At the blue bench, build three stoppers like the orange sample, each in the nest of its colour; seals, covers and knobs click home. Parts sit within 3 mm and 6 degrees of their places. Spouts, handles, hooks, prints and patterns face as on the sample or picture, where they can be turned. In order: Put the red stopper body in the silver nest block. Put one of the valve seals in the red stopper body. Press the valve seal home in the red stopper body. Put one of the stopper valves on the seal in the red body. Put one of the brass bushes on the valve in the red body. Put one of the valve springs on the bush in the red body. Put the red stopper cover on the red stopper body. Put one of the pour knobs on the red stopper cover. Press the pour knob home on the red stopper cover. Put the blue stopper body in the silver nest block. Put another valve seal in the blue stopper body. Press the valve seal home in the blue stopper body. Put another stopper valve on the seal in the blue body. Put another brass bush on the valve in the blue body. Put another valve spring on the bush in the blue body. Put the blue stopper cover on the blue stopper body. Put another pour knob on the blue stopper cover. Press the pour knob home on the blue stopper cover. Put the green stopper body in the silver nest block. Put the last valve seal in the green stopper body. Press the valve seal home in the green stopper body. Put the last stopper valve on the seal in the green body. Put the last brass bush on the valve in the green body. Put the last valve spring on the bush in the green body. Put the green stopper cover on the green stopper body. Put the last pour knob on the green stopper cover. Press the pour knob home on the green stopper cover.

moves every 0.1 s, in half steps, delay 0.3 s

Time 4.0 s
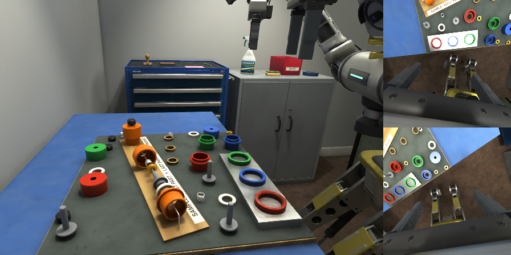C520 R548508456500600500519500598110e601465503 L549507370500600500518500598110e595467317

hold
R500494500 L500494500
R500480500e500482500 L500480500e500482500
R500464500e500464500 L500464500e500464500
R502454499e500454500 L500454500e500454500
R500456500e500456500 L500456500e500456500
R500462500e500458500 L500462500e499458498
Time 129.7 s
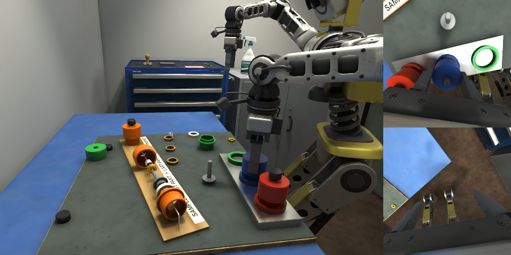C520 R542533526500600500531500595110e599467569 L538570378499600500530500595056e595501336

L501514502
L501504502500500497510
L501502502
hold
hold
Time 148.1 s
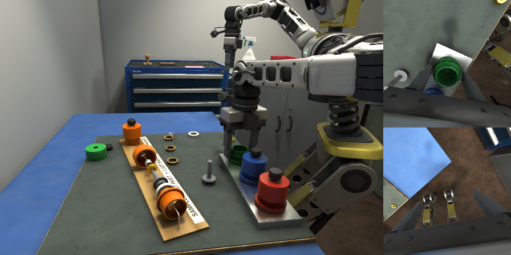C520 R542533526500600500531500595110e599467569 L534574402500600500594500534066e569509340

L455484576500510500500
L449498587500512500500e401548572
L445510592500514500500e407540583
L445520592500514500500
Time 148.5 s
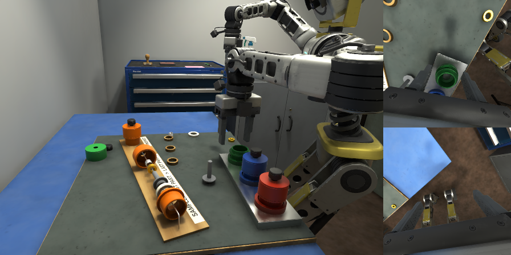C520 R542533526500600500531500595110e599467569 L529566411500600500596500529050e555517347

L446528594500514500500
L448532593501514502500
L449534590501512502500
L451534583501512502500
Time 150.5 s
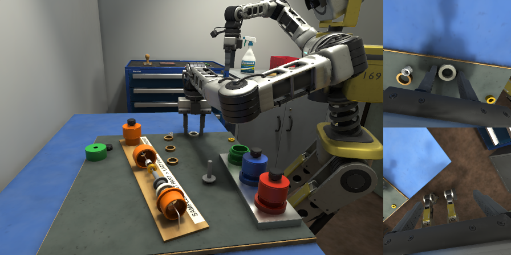C520 R542533526500600500531500595110e599467569 L504582454500600500600500508041e528533386

L500500500500500500497
hold
hold
L500500500500500500497
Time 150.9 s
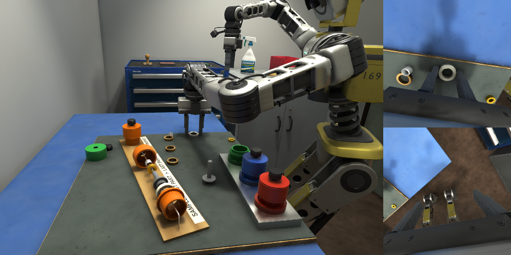C520 R542533526500600500531500595110e599467569 L504582454500600500600500508037e528533386

hold
hold
L500500500500500500497
L502498499
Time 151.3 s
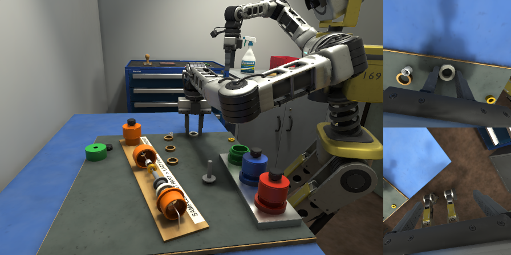C520 R542533526500600500531500595110e599467569 L504582454500600500600500508034e527533386

L508482487
L513464474500502500497
L522450458500506500500
L532444445500508500500
L541442430500510500500
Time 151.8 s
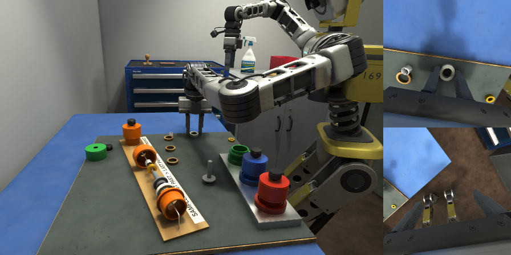C520 R542533526500600500531500595110e599467569 L505579452500600500600500508031e528531383

L547446418500512500497
L551458410499514498496
L554472406499514498508
L554488406499514498508
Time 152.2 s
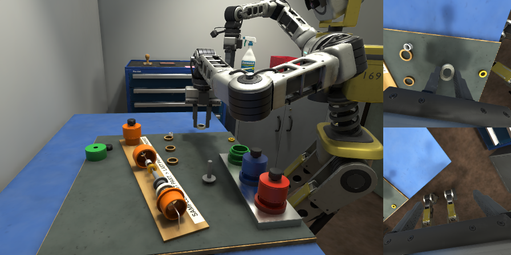C520 R542533526500600500531500595110e599467569 L512567440499600500600501501030e534526369

L554500406499514498500
L553510409499512498500
L550516415500512500500
L540516432500510500500
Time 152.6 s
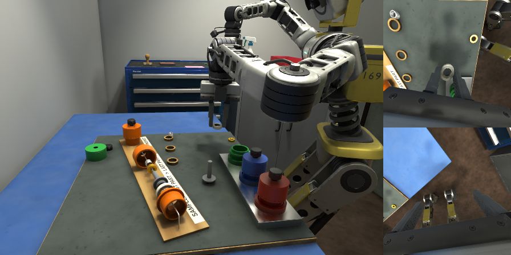C520 R542533526500600500531500595110e599467569 L524562420500600500600500491028e550518350

L527514452499506498500
L513510474
L504504492500502500500
hold
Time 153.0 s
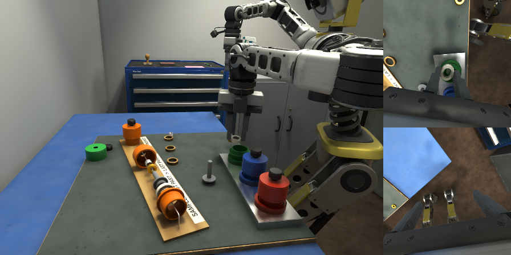C520 R542533526500600500531500595110e599467569 L533565404499600500599501483028e569509340

hold
L498506501
L497512500
L499512498
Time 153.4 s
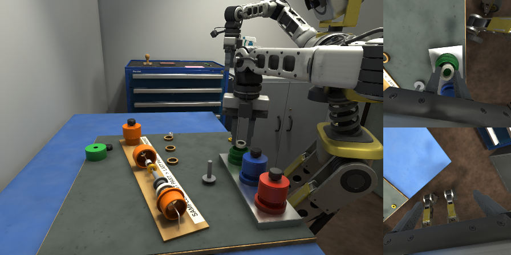C520 R542533526500600500531500595110e599467569 L535566402500600500598500482028e570508339

L500510500
L500506500
hold
hold
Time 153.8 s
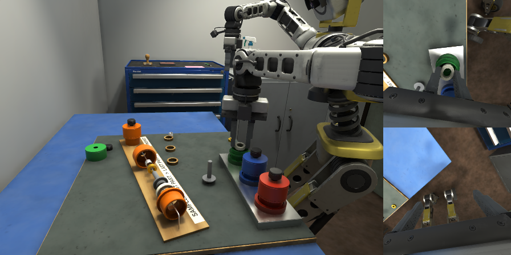C520 R542533526500600500531500595110e599467569 L534568401500600500598500482028e570508339

L500500500500500500508
L500500500500500500510
hold
hold
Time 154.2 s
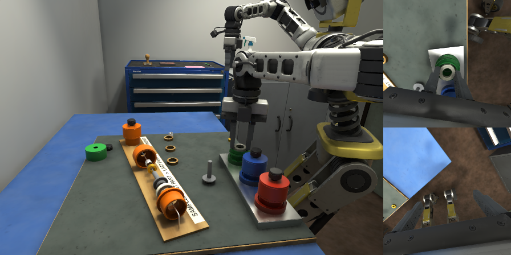C520 R542533526500600500531500595110e599467569 L534569401500600500598500482032e570508339

hold
L500500500500500500467
hold
hold
hold
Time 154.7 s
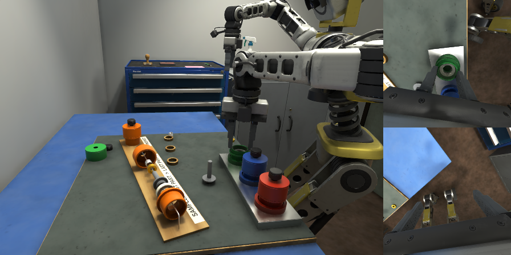C520 R542533526500600500531500595110e599467569 L534569401500600500598500482039e570508339

L500504500
L501514502
L501522502
L500526500
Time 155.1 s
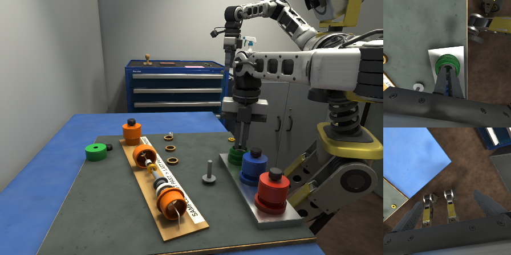C520 R542533526500600500531500595110e599467569 L534569401500600500598500482007e570508339

L502526499
L502532499
L502536499
hold
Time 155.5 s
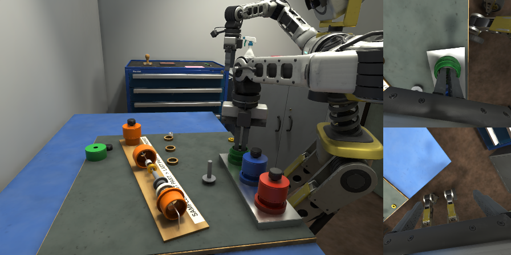C520 R542533526500600500531500595110e599467569 L534572402499600500598501482007e570508339

hold
L502516499
L502498499
L502476499
L498458497
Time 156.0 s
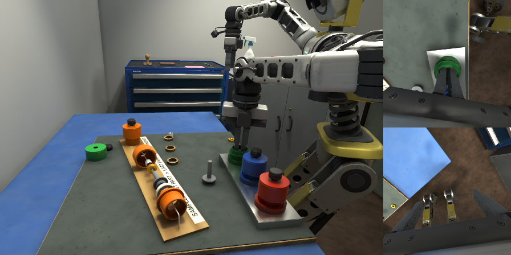C520 R542533526500600500531500595110e599467569 L534572402499600500598501482007e570509339

L486458488500502500500
L470470472500504500517
L451482454500508500500
L439490441500510500500
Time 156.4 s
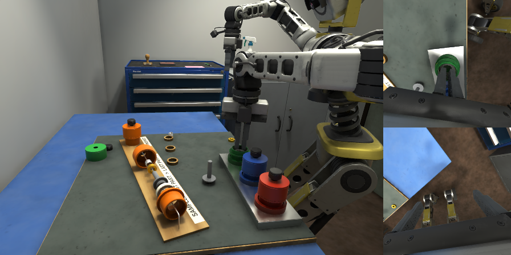C520 R542533526500600500531500595110e599467569 L534567401500600500598500482007e571507339

L432500435500512500500
L433508437500512500500
L447514449500510500500
L462514463498506501500
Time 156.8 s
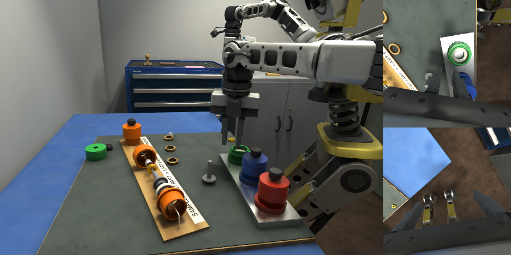C520 R542533526500600500531500595110e599467569 L523563391500600500597500476024e573506338

L479508481
hold
hold
hold
